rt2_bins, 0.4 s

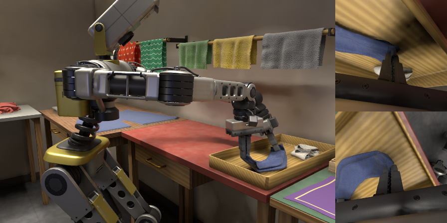R 537 -70 824, 5 3 -100, -91 -41 -6, 3. L 676 106 795, 45 -12 -88, 26 97 0, 3. Base. Camera 429 -950 1130, -16 97 -18, 99 16 -2

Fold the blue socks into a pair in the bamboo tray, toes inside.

0 149 137 142 137 106 142 252 128 128 128 128 128 128 251 128 128 128
